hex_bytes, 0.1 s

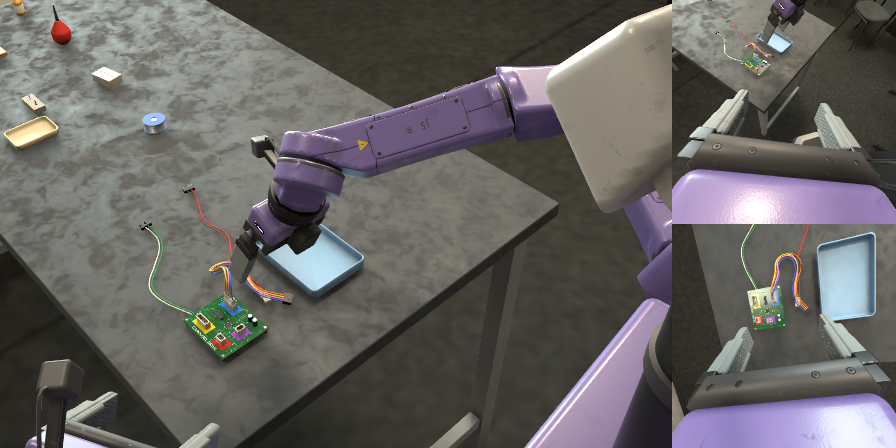R -106 738 746, -32 92 24, 72 7 69, 94. L -176 604 391, 27 56 78, 94 1 -33, 94. Camera 888, -1 68 74, 100 2 0

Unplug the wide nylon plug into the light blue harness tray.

8247C18B07C67D9806000800800800800800800000
